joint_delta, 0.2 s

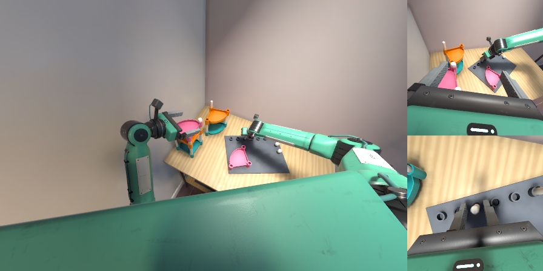R joints 41 51 -75 85 -145 50 65, 612 -388 869, 42 -10 -90, -24 -97 0, 34. L joints 8 -5 -14 131 38 -87 151, 493 -1 1215, 46 -77 -44, -86 -51 0, 110. Torso joints 871. Base. Camera 125 -13 1650, 55 -8 -83, -15 -99 0

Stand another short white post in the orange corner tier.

R499494495489495491503500 L500500500500500500500500 B500500500
